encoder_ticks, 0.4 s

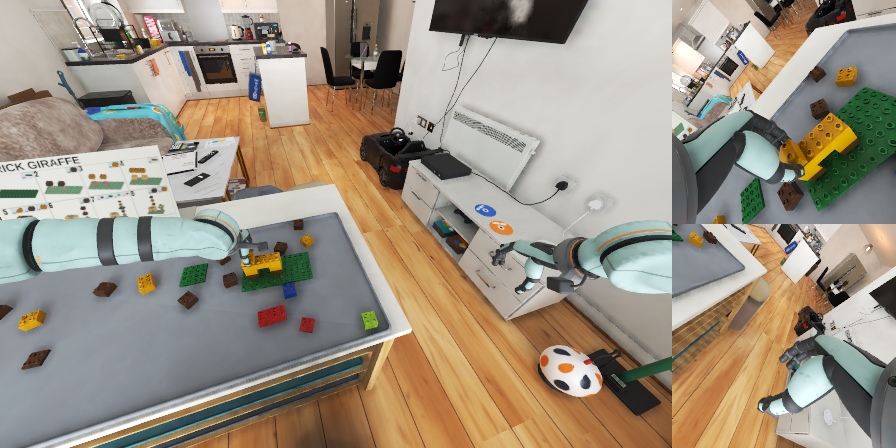R joints 50 108 -50 128 81 -48 62, 458 -358 157, 0 1 -100, 100 10 0, 55, tips 13 6 105, 18 73 106, 3 74 105. L joints 89 68 -89 111 70 -77 113, 561 226 89, -2 -1 -100, -97 -24 2, 30, tips 13 -18 105, 17 -59 106, 4 -60 105. Torso joints 185. Base. Head 0 31. Camera 188 -1 553, 73 0 -68, 0 -100 0
2619,3276,1481,3505,2969,1501,2754,55,13,6,105,18,73,106,3,74,105,3060,2819,1031,3307,2848,1177,3333,30,13,-18,105,17,-59,106,4,-60,105,185,0,0,2048,2047,2406

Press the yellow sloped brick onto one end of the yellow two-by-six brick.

2619,3276,1481,3505,2969,1500,2755,55,13,5,105,19,73,106,3,74,105,3058,2819,1030,3306,2845,1179,3333,12,15,-42,98,17,-44,102,4,-53,103,185,0,0,2048,2047,2406
